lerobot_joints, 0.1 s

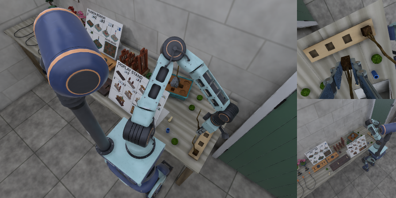R joints -12 49 -72 125 -117 -67 4, 316 -217 124, 5 19 -98, -98 20 -1, 25. Torso joints 380. Base. Camera -183 -208 1026, 46 33 -82, 58 -82 -1
{"j1.pos": -12.3, "j2.pos": 49.1, "j3.pos": -72.2, "j4.pos": 125.4, "j5.pos": -117.5, "j6.pos": -66.9, "j7.pos": 3.6, "grip.pos": 18, "t1.pos": 380.4, "forward.pos": 0.0, "left.pos": 0.0, "turn_left.pos": 0.0}

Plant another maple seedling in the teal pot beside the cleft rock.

{"j1.pos": -21.5, "j2.pos": 47.7, "j3.pos": -75.8, "j4.pos": 127.2, "j5.pos": -116.3, "j6.pos": -67.7, "j7.pos": 17.6, "grip.pos": 1, "t1.pos": 381.0, "forward.pos": 0.0, "left.pos": 0.0, "turn_left.pos": 0.0}
